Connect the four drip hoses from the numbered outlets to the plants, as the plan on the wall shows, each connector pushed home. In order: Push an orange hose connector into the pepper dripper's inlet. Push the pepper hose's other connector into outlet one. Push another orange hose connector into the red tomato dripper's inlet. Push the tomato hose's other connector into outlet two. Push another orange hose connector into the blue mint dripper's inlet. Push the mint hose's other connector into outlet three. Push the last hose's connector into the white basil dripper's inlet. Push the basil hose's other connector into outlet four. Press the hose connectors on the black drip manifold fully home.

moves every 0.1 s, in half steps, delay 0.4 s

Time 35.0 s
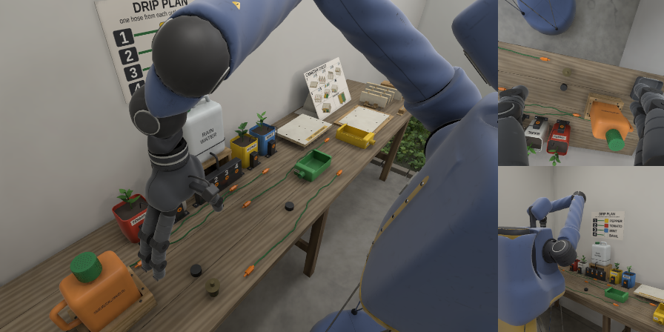C538 R468609338500600500444500417152t500408677i515590678m485590678e534502425

R503498499
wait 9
R503496499
R503490499e497494501
R501480498e497484501
R501470498e497474501
R503464499e497466501
R503454499e499460502
R503448499e502456501
R503448499e502458501
R503452499e500460500
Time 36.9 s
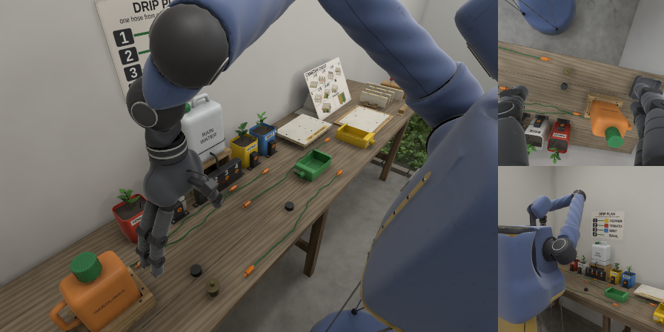C538 R468604338500600500444500417152t500408677i515590678m485590678e534497425

R501458498e497462501
R501456498e498460499
R503456499e497460501
R503456499e497460501
R503456499e497460501
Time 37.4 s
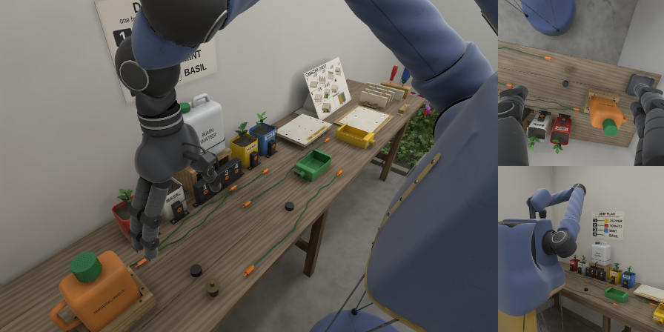C538 R469593338500600500444500417152t500408677i515590678m485590678e534487425

R503454499e500458500
R503456499e497460501
R501454498e497460501
R501456498e497462501
R503458499e497462501
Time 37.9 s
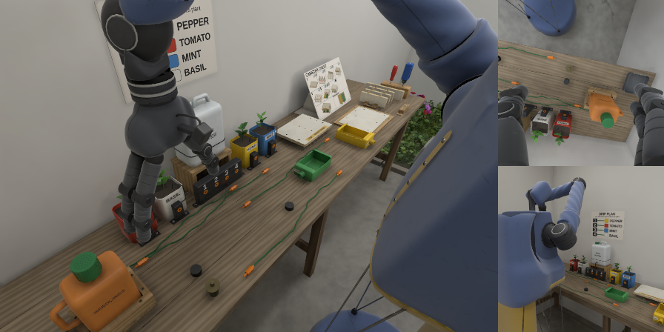C538 R468580338500600500444500417152t500408677i515590678m485590678e534473425

R503458499e497460501
R503456499e497460501
R503454499e497460501
R503456499e497460501
R503454499e500458500
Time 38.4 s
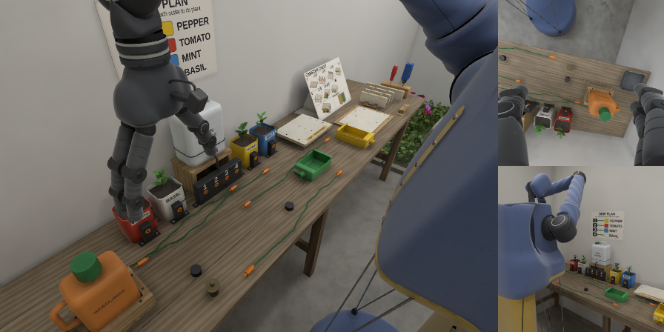C538 R468570338500600500444500417152t500408677i515590678m485590678e534464425

R503456499e500460500
R503458499e497464501
R503460499e496464501
R501456498e497462501
R503456497e498460499
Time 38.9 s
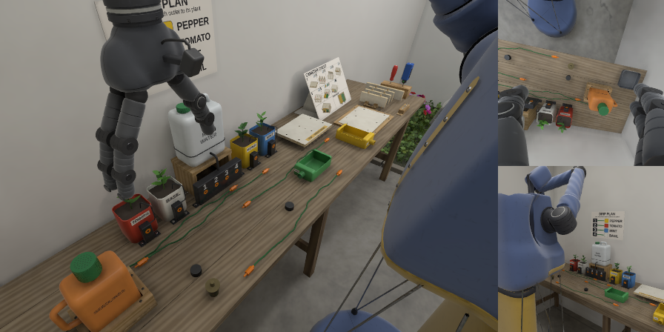C538 R468558338500600500444500417152t500408677i515590678m485590678e534452425

R503460497e497462501
R503466499e495464503
R503474499e493472502
R503482499e495484503
hold
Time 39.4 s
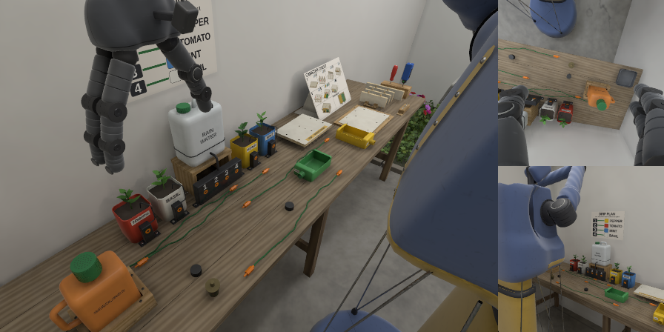C538 R468546338500600500444500417152t500408677i515590678m485590678e534439425

hold
hold
hold
hold
hold
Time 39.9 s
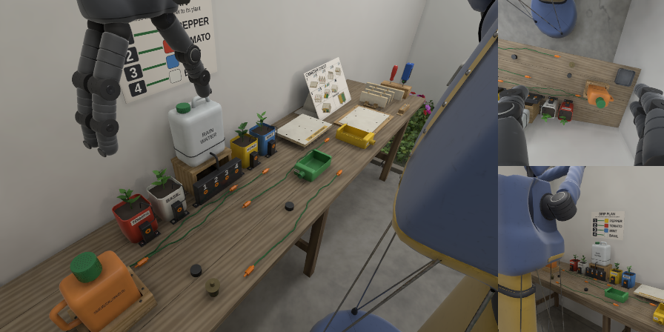C538 R468542338500600500444500417152t500408677i515590678m485590678e533435425

B499505498
B496514494
B494523489
B492532485
B490541481
B488548478
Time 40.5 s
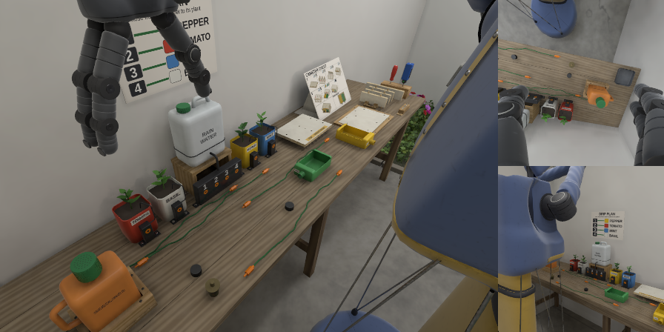C538 R468542338500600499443499418152t500408677i515590678m485590678e533435425

B486553475
B485557473
B485561472
B485562472
B485562472
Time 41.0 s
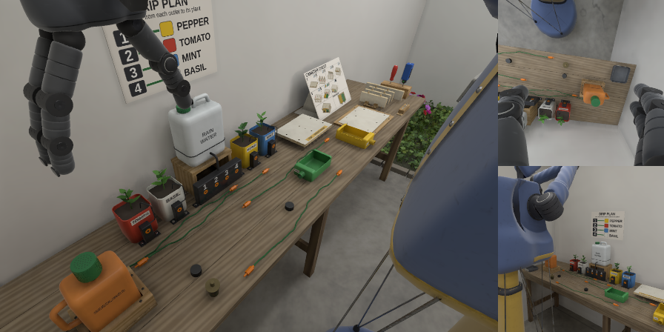C538 R460542327500600500438500422152t500408677i515590678m485590678e531435411

B486560473
B486556474
B487551476
B489544480
B491537483
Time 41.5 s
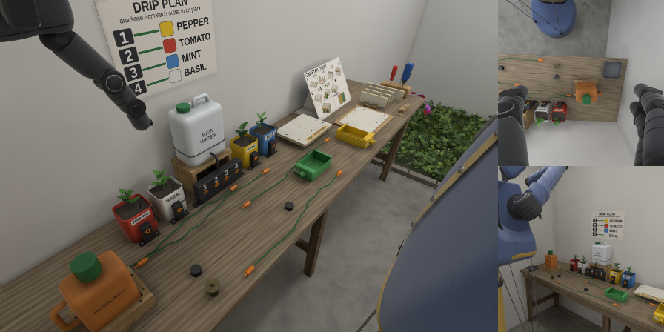C538 R445542311500600500429500429152t500408677i515590678m485590678e526435386

B493528487
B495519492
B497509496
hold
hold
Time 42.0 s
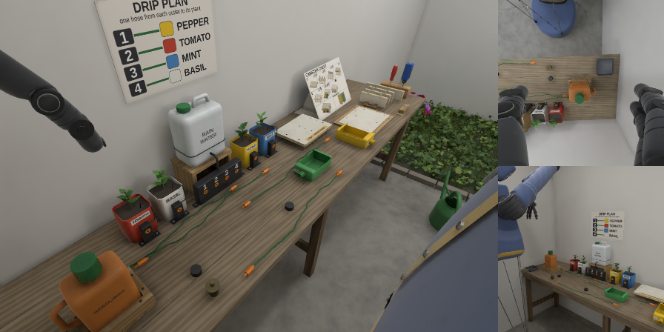C538 R436542303500600500425500434152t500408677i515590678m485590678e522435373

hold
hold
hold
R508510513t500506500i500494500m500494500
R517524537t500512500i500488500m500488500
